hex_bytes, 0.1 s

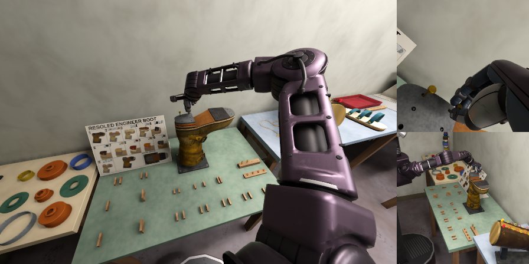R -47 326 535, 0 99 12, -26 -12 96, 2, tips 12 31 104, 20 44 105, 5 48 105, -8 35 52, -18 34 47. Base. Camera 681, 0 65 76, 100 0 0

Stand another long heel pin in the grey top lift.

800800800800800800F058007E680080982D80B800827800800800800800800800800800800
